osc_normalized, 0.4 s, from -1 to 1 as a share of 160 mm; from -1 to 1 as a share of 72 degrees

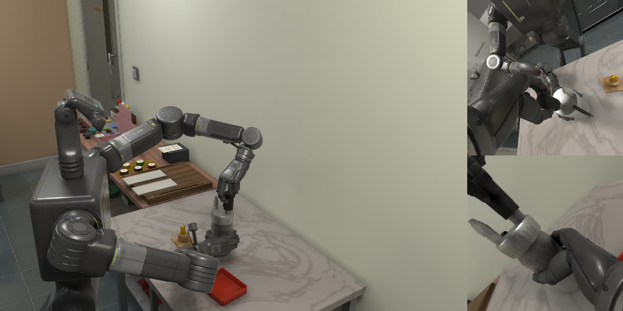R 450 234 102, 23 96 -17, 97 -23 0, 73, tips 15 4 124, 20 92 125, 3 93 125, -13 94 122, -28 92 108. L 469 214 261, 0 1 -100, 78 63 1, 27, tips 14 -26 124, 24 -67 126, 6 -69 125, -10 -40 64, -21 -39 58. Base. Camera 203 -1186 1021, 18 90 -39, 98 -19 2

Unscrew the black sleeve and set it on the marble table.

[0.000, 0.000, 0.000, 0.000, 0.000, 0.000, -0.22, -0.006, -0.004, -0.001, 0.005, -0.006, 0.006, 0.000, 0.000, 0.000, 0.000, 0.000, 0.000, 0.000, 0.000, 0.000, 0.001, 0.001, 0.002, 0.001, -0.005, 0.657, 0.74, 0.001, 0.006, 0.006, 0.000, 0.000, 0.000, -0.001, 0.007, -0.002, 0.001, 0.000, -0.022, 0.000, -0.006, -0.011, 0.000, 0.000, 0.000]
